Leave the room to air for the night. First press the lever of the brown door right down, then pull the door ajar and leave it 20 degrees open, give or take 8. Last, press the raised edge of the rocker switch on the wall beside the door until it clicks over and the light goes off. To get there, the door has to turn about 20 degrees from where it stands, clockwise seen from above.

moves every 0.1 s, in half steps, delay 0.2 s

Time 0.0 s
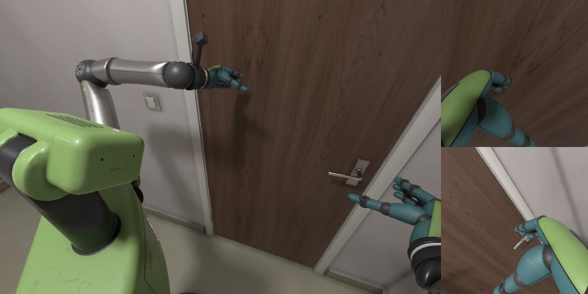C539 R576588312474536590596501528096t515488623i521606624m504606625r487607622l472604602e540638215 L515570411591541503506496400096t515512623i521394624m504394625r487393622l472396602e395561415

hold
Rt507504501i500503499m500501500
Rt537527501i501509496m500509499r500504499
Rt558557487i503525486m500522495r499513495l497504497
Rt550582467i505530479m500539482r497528485l494509493
Rt510587453i505528478m500535479r496531480l490516486
Rt485561464i503516485r496521484l491516485
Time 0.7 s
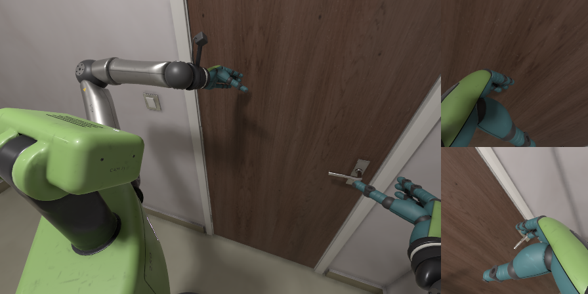C539 R576588312473536590596501528089t552512624i522615620m504617624r487612620l471605602e540638215 L515570411591542503506496400096t515512623i521394624m504394625r487393622l472396602e395561415

Rm501509492r498511489l494511489
Rt490510494i500503496l497505494
Rt492505499l498503496
Rl499503496 Lt507496501i500497499m500499500
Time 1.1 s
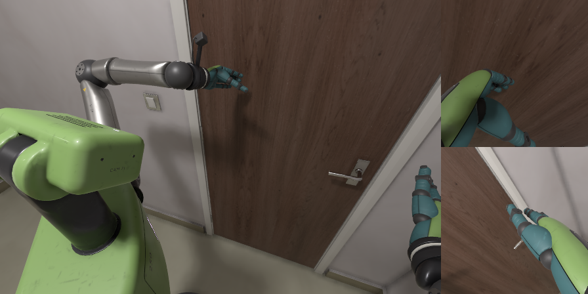C539 R576588312473536590596501528034t563599577i527642599m504652603r483642600l462620589e540638215 L515570411591542503506496400096t515512623i521394624m504394625r487393622l472396602e395561415

Ri500500499l499503497 Lt537474501i501491496m500491499r500496499
Rt499501499 Lt558443487i503475486m500478495r499487495l497496497
Ri500501499l500502498 Lt550418467i505470479m500461483r497472485l494491493
Ri500501499l500500499 Lt510412453i505472478m500465479r496470480l490484486
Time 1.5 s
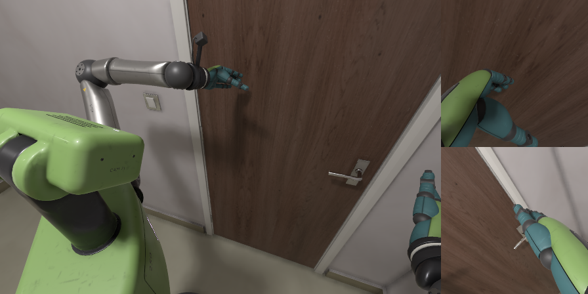C539 R576588312473536590596501528029t556603576i526640601m505653602r483645597l460623586e540638215 L515570411591542503506496400096t527506625i521391623m504391625r487392621l472396602e395561415

Ri501504495l500499501 Lt485439464i503484485r496479484l491484485
Li501495495m501491491r498491492l494492492
Lt488491496i498503503m500498499
Rl500499500 Lt495506506i493527521m500520515r500511509l499501501
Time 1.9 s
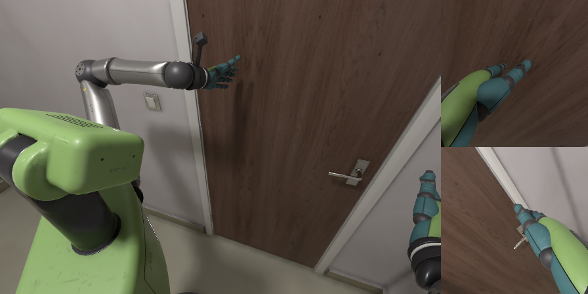C539 R576588312473536590596501528028t556604575i526640601m505653602r483645597l460622587e540638215 L515570411591542503506496400038t570408581i527360601m504350605r483360602l463383592e395561415

Lt492521512i491559528m499575520r502551521l502523512
Rl500502497 Lt483535511i493579519m501602485r506590499l510562506
Rl499504495 Lt471543500i497562506m503580455r507585459l515575477
Lt473534493m502534454r504549450l512551457
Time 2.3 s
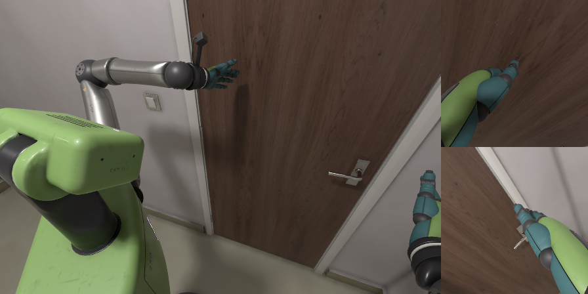C539 R576588312473536590596501528028t556604575i527641600m505653602r483645597l461619590e540638215 L515570411591541503506496400011t556407584i520385620m504376622r483375613l462387596e395561415

Lt482522495i501511498r502512468l508518466
Lt491508495i500503499m500501494
Lt497503498m500501498r500500495l501500495
R503506505498498496500 L490500507497496499500t498502499i500504499r500500496l500499496
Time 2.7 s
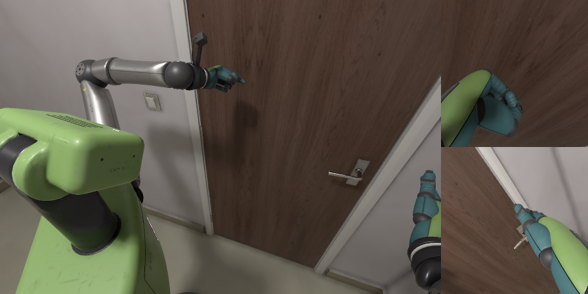C539 R576588312473536590596501528028t556604575i527641600m505653602r483645597l460620588e540638215 L515570411591542503506496400000t526451584i517445626m506456576r490460572l477462565e395561415

R508518516493496490500 L475502517495490498500t498502499i500503499m500500499
R514532529488492484500 L456506528490484498500
R519542540484488477500 L440510541487476495500t499501499
R524550544482486473500 L427510547484472494500
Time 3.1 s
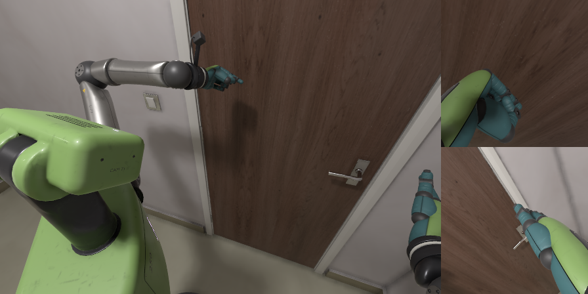C539 R577590314473539588596498530028t556604575i527641600m505653602r483645597l460620588e540639216 L513570413591541506509494401000t522455581i517451625m506457574r490460566l478461560e393563415

R523552547481486471500 L424512546484470494500
R524554549480486472500 L424512546482468495500
R524554549480486472500 L426512545482468495500
R524554549481486471500 L425512543484468494500
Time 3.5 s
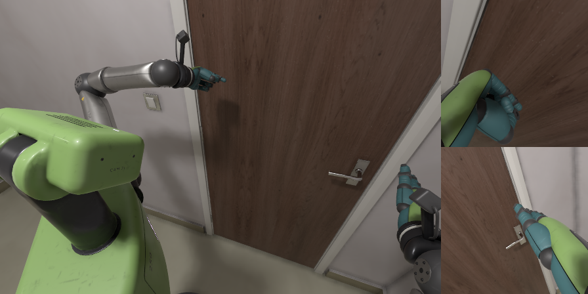C539 R582601322474555580590485540028t556604575i527641600m505653602r483645597l460620588e542639222 L498572423590539519527482405000t521456581i517452625m506456574r490460566l478461560e386574418

R523552547481486471500 L426512540484468494500e476542501
R523554547480486472500 L428512540484468494500e452506475
R523556547479486470500 L425514539486468494500e440492458
R521554548481486469500 L422516536486468494500e434484448
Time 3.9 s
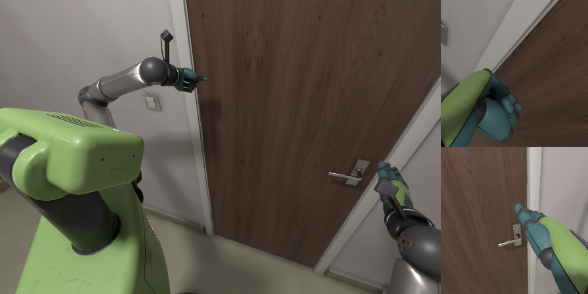C539 R587613332479571568581474553028t556604575i527641600m505653602r483645597l460620588e543639230 L482575432586538534547469417000t521456580i517452625m506456574r490460566l478461560e381585421

R522554549481486471500 L424518535485468492500e438486446
R521554548481486471500 L425522532486468489500e446500453
R521554548481486471500 L426526532486470489500
R521554548481486471500 L426530532485470487500
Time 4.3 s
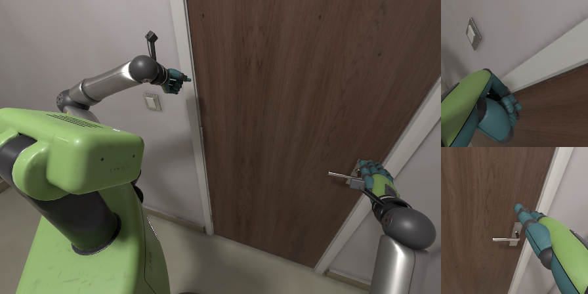C539 R593625342489584554568467566028t556604575i527641600m505653602r483645597l460620588e544638238 L465578441578538550562457434000t521456580i517452625m506456574r490460566l478461560e368583410

R522556549480486472500 L425532530485470487500
R521556548480486472500 L428536526487470486500
R521556548481486471500 L430540525487470486500
R521554548481486471500 L431542527487472486500
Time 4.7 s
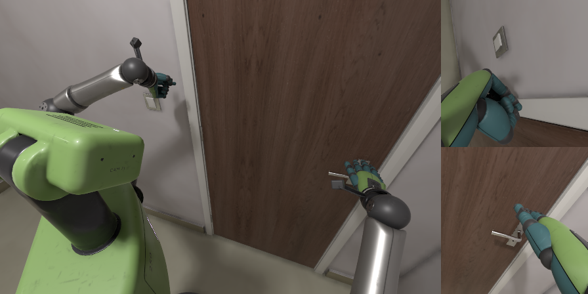C539 R598638352503592540552464578028t556604575i527641600m505653602r483645597l460620588e545636248 L448585448569537562570444455000t521456580i517452625m506456574r490460566l478461560e357587401

R520554546481486471500 L433544526488472484500e472534469
R517546539486488476500 L434546525488470484500e476538474
R511534528489492483500 L436546524489470486500e478528473
R508520516493496490500 L436546524490470485500
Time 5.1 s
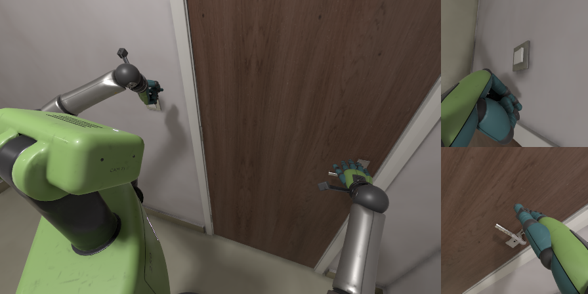C539 R604650362519594527536467588028t556604575i527641600m505653602r483645597l460620588e544635259 L432594455559535573570433476000t521456580i517452625m506456574r490460566l478461560e350593393

R504508507497498495500 L440548523489470483500
L442550522489470483500
L445550520490472485500
L454542516491478487500
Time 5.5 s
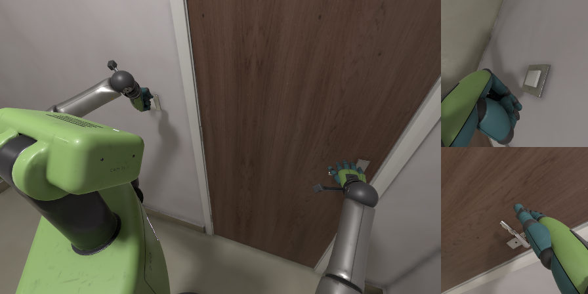C539 R606655366526594523529470591028t556604575i527641600m505653602r483645597l460620588e543634264 L418604460546535582564423497000t521456580i517452625m506456574r490460566l478461560e345598386

L468532511493482490500
L481520507497488495500
L493508504499496498500
hold
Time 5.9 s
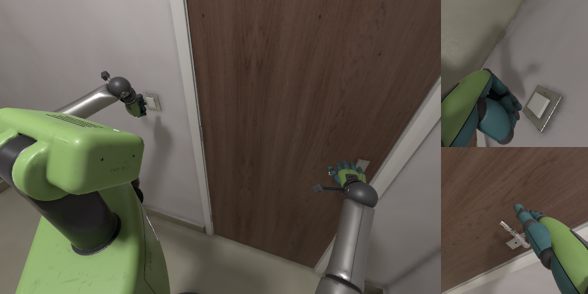C539 R606655366527594523529469591028t556604575i527641600m505653602r483645597l460620588e543634264 L408613464535536586554417513000t521456580i517452625m506456574r490460566l478461560e342602381

hold
R501502502 L500500500
R504514513
R511530528
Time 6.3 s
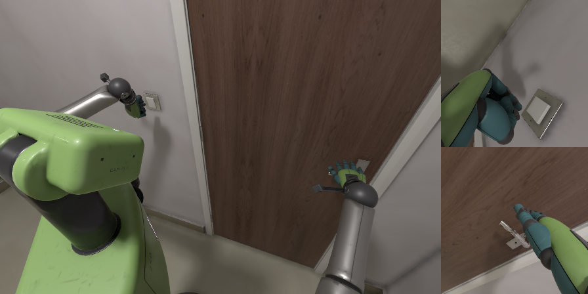C539 R606655366526594523529469591028t556604575i527641600m505653602r483645597l460620588e543634264 L407614465534536587553417514000t521456580i517452625m506456574r490460566l478461560e342602381

R518544540
R519550544
R514552538e480486559
R508552525e484486544
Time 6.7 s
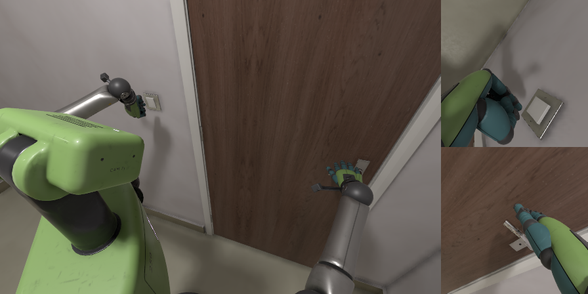C539 R609662372526594523529469591028t556604575i527641600m505653602r483645597l460620588e540634271 L407614465534536587554417514000t521456580i517452625m506456574r490460566l478461560e342602381

R506546513e489494528
R502538504e492500515
R502522499
hold
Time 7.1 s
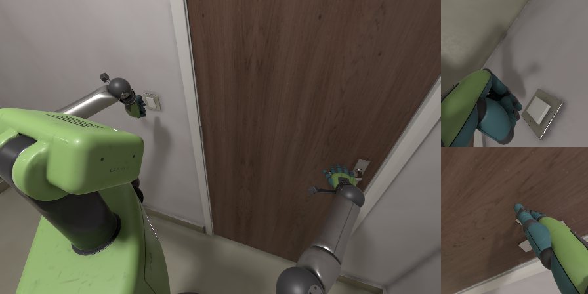C539 R611673377526594523529469591028t556604575i527641600m505653602r483645597l460620588e536632282 L407615465534536587554417514000t521456580i517452625m506456574r490460566l478461560e342602381

Ri500502497
Ri500502497
R499504498i500502497
R502512499496500495500i500502496
R504520498492500488500i500502496
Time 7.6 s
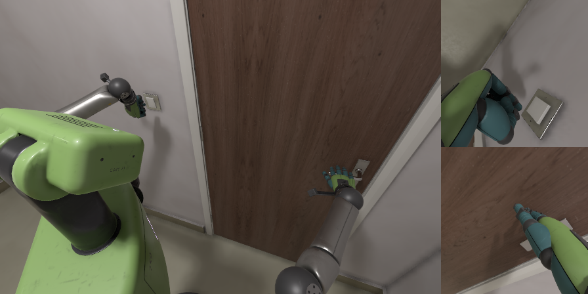C539 R611674377527593524529469590029t556604575i527642599m505653602r483645597l460620588e536632282 L407614465534536587554417514000t521456580i517452625m506456574r490460566l478461560e342602381

R507530496489500481500i501501497e502504495
R510536493488500475500i501500498e504500494
R514536493486502471500i501497501e503500496
R515536490484502472500i501497501e498502501
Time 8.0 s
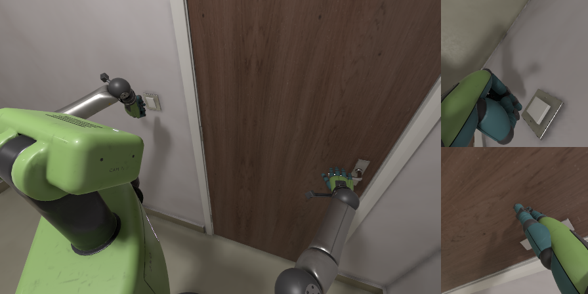C539 R612677377534592520527470592030t556604575i526645596m505653602r483645597l460621588e536633281 L407614465534536587554417514000t521456580i517452625m506456574r490460566l478461560e342602381

R517534489483502470500i502499498l500502497
R521534488483502470500i502498500
R522534487483502470500i502500499m500499501l500501497
R524534486481502471500m500498502r500500501l500501498
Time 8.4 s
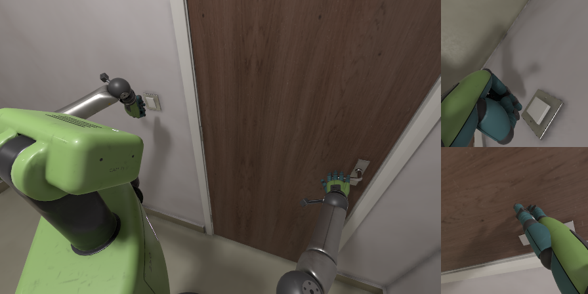C539 R616682375554583513521472594031t556604575i526644594m505655601r483645597l460622586e536633280 L407614464534536587554417514000t521456580i517452625m506456574r490460566l478461560e342602381

R526532485483504475500i501500501m500497503l500501498
R526532485484506477500i501499502m500497503l500500498
R525530483486506480500i501498503r500499501l500500498
R521524483489504487500i501498503m500498502r500498502l501500497
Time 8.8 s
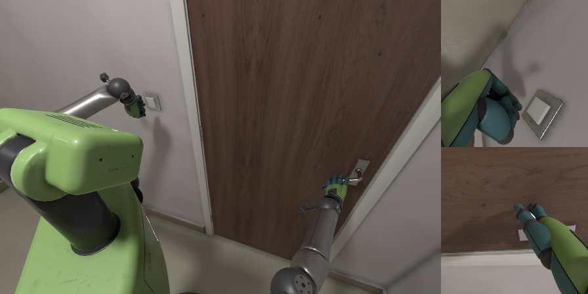C539 R621686374571570506515477596031t556604575i527646591m504655600r482647595l460623585e534636284 L406614464534536587553417514000t521456580i517452625m506456574r490460566l478461560e342602381

R514520482491506495500i500498504m500498503l501501497
Rm500498502r500497504l501500497
Ri500497505m500497504r500496505
Ri500497505m501497503r501495505l500501499
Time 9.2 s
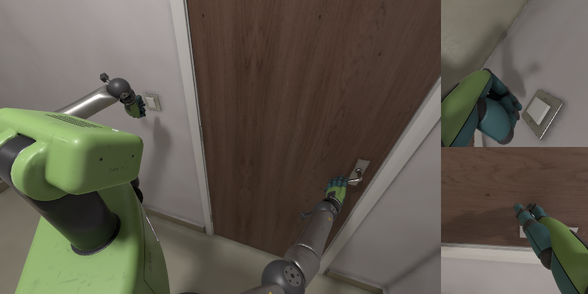C539 R624688373579561503512480597031t556604575i528646591m504654601r482647594l460624583e530638288 L407615465534536587554417514000t521456580i517452625m506456574r490460566l478461560e342602381

R506512486i500496505m501497503r501496504l500499503 L502500499
R498510477493510504500i500496505m501498503r501496504l500498504
R488506466489518505500i500496506m501498503l500498504
R477502453487522504500i501495506m501498502l500499501
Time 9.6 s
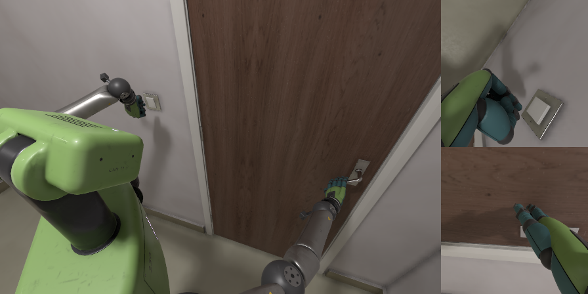C539 R624688373579561502513480597031t556604575i527647592m504652603r482644598l460625581e530638288 L407615465534536587554417514000t521456580i517452625m506456574r490460566l478461560e342602381

R471502445487526504500i500495507m502498502l500499502
R464500440487528504500i500493509m502500501r501499502
R459500435487528504500i500493509m501500501e519506448
R460502433489526505500i500493508m501500500r501500500
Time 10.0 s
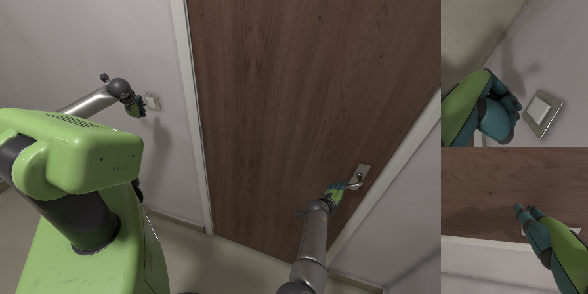C539 R617687366577563489525487596030t556604575i527646594m504651604r482643599l460623584e536641276 L407615464534536587554417514000t521456580i517452625m506456574r490460566l478461560e342602381

R459504429493524504500i501493508m500501498r500502498
R457506425495520503500m499501498r500503497
R455506426496520502500i500493508m499501498r499502498
R451504428497520504500i500494506e505512446
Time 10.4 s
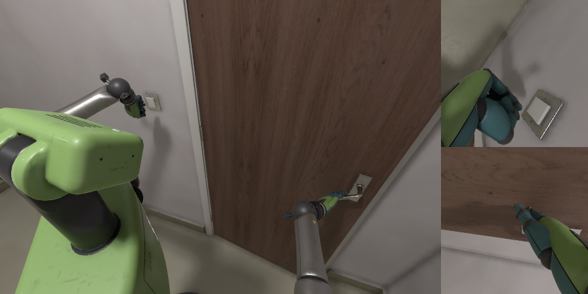C539 R606686354572564475540492591029t556604575i527644596m506652604r483643600l460623585e540643264 L407615465534536587553417514000t521456580i517452625m506456574r490460566l478461560e342602381

R450502433501518506500e503508447
R449498441507514510500i499496504
R448492448512512516500i498497502
R455488462517510521500i498498501
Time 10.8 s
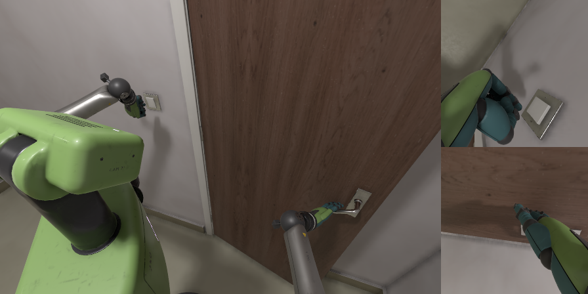C539 R594686341568566469548491587028t556604575i528641601m505653602r482645598l460623585e541646251 L407615465534536587554417514000t521456580i517452625m506456574r490460566l478461560e342602381

R464484476522508523500i498498500m499500500
R471478487526506525500i499499499m499503497
R476478492524504526500i499499499m499504496
R480476496524502526500i500501497e499496471
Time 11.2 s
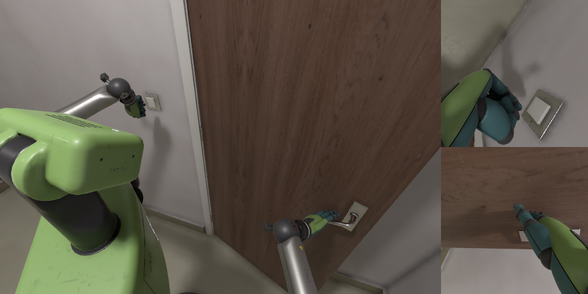C539 R583683334557578477553486583026t556604575i527640602m505649606r482645598l460623585e540649240 L407615464534536587554417514000t521456580i517452625m506456574r490460566l478461560e342602381

R483474497526500525500m499503497e499496471
R484472499525500523500i501501498m499503497e498498474
R487474500524500522500i501503497m500504497
R490478503520500517500i501499502m500504496
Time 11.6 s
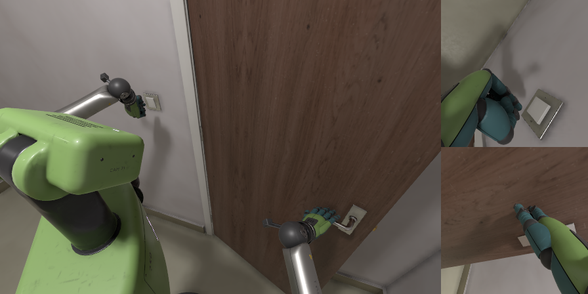C539 R577678334542591493557480580028t556604575i525642596m504651604r482645598l460623585e539649233 L407615464534536587554417514000t521456580i517452625m506456574r490460566l478461560e342602381

R494482501513500514500i501500501
R496490502508500507500m500501499
Rm500499501
Ri500501500m500498503
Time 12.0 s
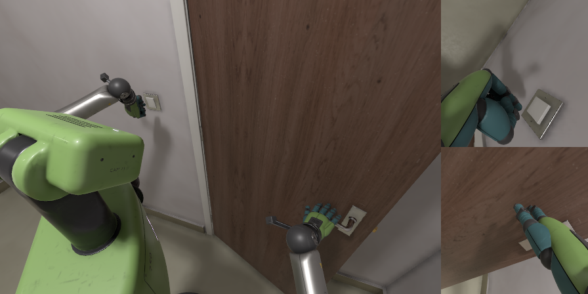C539 R574673335529595506560476577031t556604575i527642596m504656599r482645598l460623585e539649229 L407615464534536587554417514000t521456580i517452625m506456574r490460566l478461560e342602381

hold
R500496500i500500501
R499482498
R496468495
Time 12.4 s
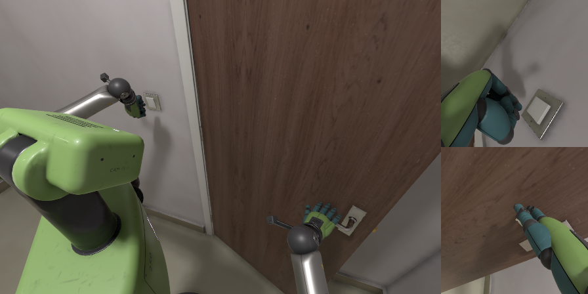C539 R574673335528596508560476576030t556604575i527644596m504654601r482645598l460623585e539649229 L407615464534536587554417514000t521456580i517452625m506456574r490460566l478461560e342602381

R484458481
R470456466
R460458450
R455462444
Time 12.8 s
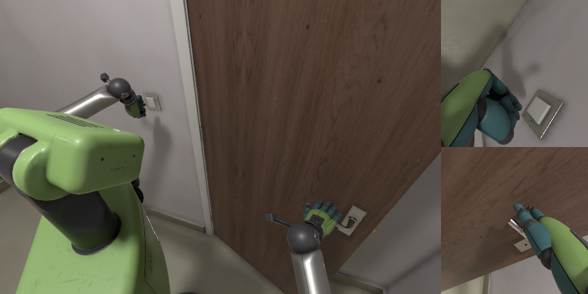C539 R572666332529595508560476576030t556604575i527643597m504654602r482645598l460623585e540647228 L407615465534536587554417514000t521456580i517452625m506456574r490460566l478461560e342602381

R451466441e496480451
R454468447
R464476458
R477484471
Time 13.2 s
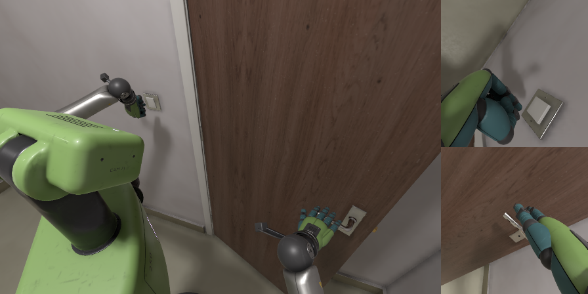C539 R561657320529595508560475576030t556604575i527643597m504654602r482645598l460623585e539644218 L407615464534536587554417514000t521456580i517452625m506456574r490460566l478461560e342602381

R488490484
hold
hold
hold
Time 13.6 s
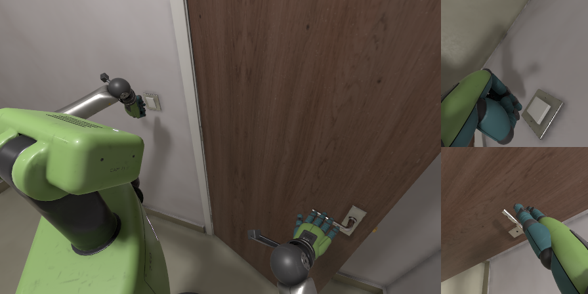C539 R557654315529595508560476576030t556604575i527643597m504654602r482645598l460623585e537642212 L407614464534536587554417514000t521456580i517452625m506456574r490460566l478461560e342602381

L502504517501498497500
L503508534502498495500e508510521
L506512544502498495500e510512524
L504510545504498494500e510508524
L505508538
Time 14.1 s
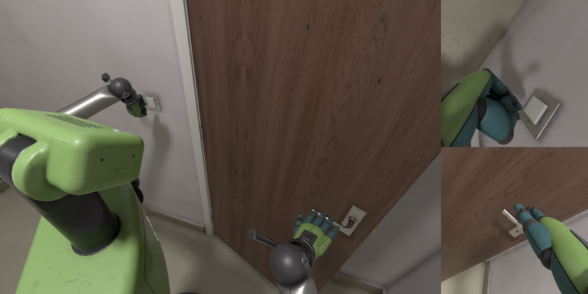C539 R557654315529596508560476576030t556604575i527643597m504654602r482645598l460623585e538642212 L407615468534535587552416514000t521456580i517452625m506456574r490460566l478461560e343603383

L507504528
L509502522
L507500519
L507500519i500502500
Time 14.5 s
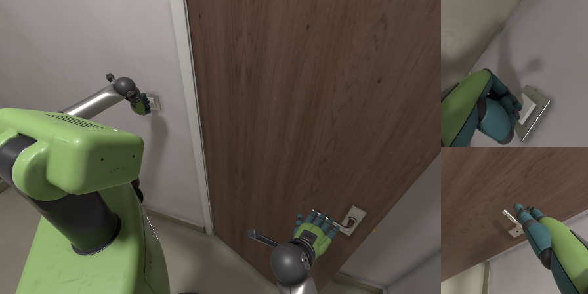C539 R557654315529596508560476576030t556604575i527643597m504654602r482645598l460623585e538642212 L408617476534533588549414513000t521456580i517452625m506456574r490460566l478461560e345603387

L508500521i500501500
L508500521502500499500
hold
Li500501500
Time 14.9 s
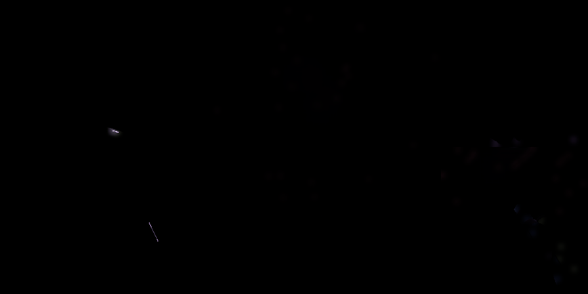C539 R557654315529596508560476576030t556604575i527643597m504654602r482645598l460623585e538642212 L409617478534533588550414514000t521456580i517452625m506456574r490460566l478461560e346603390

hold
L506504517
L499504503
L492502484
L481500456
L469496433e472520443
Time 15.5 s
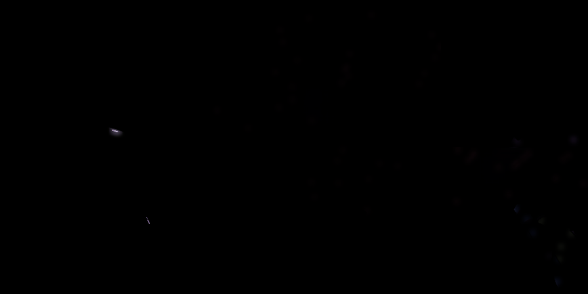C539 R557654315529596508560476576030t556604575i527643597m504654602r482645598l460623585e538642212 L409617478534533588549414513000t521456580i517452624m506456574r490460566l478461560e346603389

L465496428e475548443
L465498433e482568453
L470498443e490568467
L480498459e497556481
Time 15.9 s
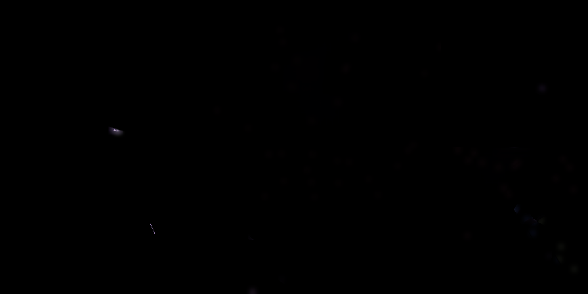C539 R557654315528596508560476576030t556604575i527643597m504654602r482645598l460623585e538642212 L404616466534532588549414513000t521456580i517453624m506456574r490460566l478461560e341608379

L489500478e501532493
hold
hold
hold
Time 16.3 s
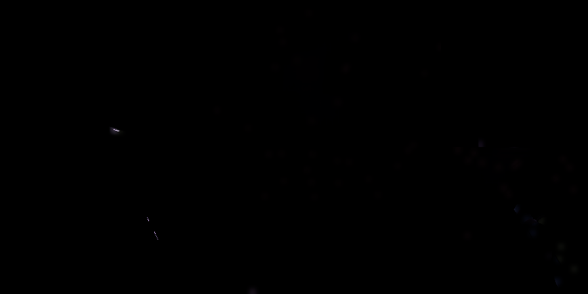C539 R557654315528596508560476576030t556604575i527643597m504654602r482645598l460623585e538642212 L399616457534532588549414513000t521456580i517453624m506456574r490460566l478461560e340620374

hold
hold
hold
hold
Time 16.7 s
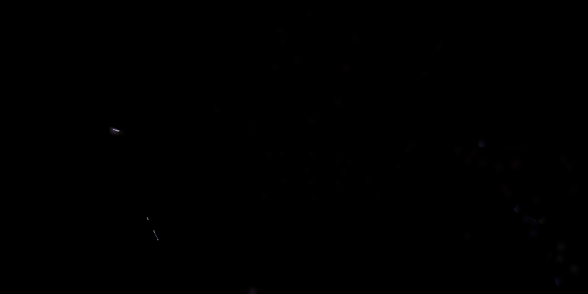C539 R557654315529596508560476576030t556604575i527643597m504654602r482645598l460623585e538642212 L399616457534533588549414513000t521456580i517453624m506456574r490460566l478461560e340619374

hold
hold
hold
hold
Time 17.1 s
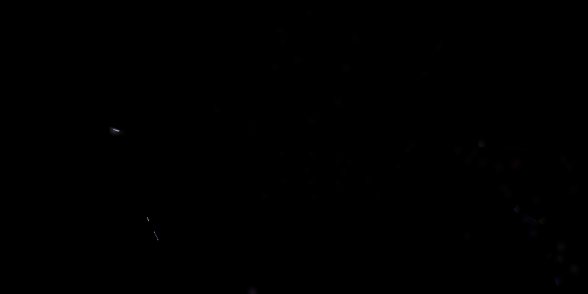C539 R557654315528596508560476576030t556604575i527643597m504654602r482645598l460623585e538642212 L399616457534533588549414513000t521456580i517453624m506456574r490460566l478461560e340619374

done
